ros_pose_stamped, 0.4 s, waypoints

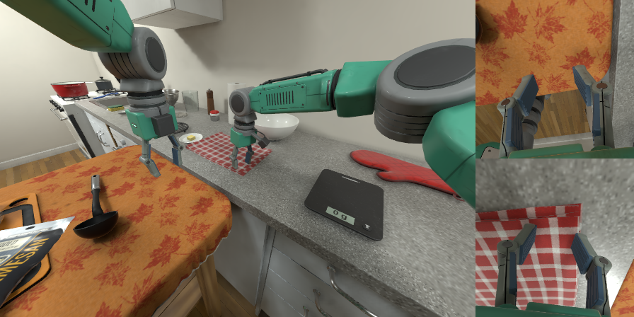R 614 -13 938, 5 4 -100, -57 82 1, 45. L 442 168 1043, 0 0 -100, 79 -62 0, 45. Base. Head 0 31. Camera 133 0 1254, 85 0 -53, 0 -100 0
right_pose: {position: {x: 0.6143, y: -0.0134, z: 0.9383}, orientation: {x: -0.298, y: 0.954, z: 0.013, w: 0.033}}
right_gripper: {position: 0.0447}
left_pose: {position: {x: 0.4418, y: 0.1680, z: 1.0434}, orientation: {x: -0.900, y: -0.436, z: 0.000, w: 0.000}}
left_gripper: {position: 0.0449}
base: {forward: 0.0000, left: 0.0000, turn_left: 0.000}
head: {pan: 0.000, tilt: 0.549}

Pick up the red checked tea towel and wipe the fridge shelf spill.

right_pose: {position: {x: 0.6145, y: -0.0140, z: 0.9270}, orientation: {x: -0.298, y: 0.954, z: 0.013, w: 0.033}}
left_pose: {position: {x: 0.4420, y: 0.1679, z: 1.0434}, orientation: {x: -0.900, y: -0.436, z: 0.000, w: 0.001}}
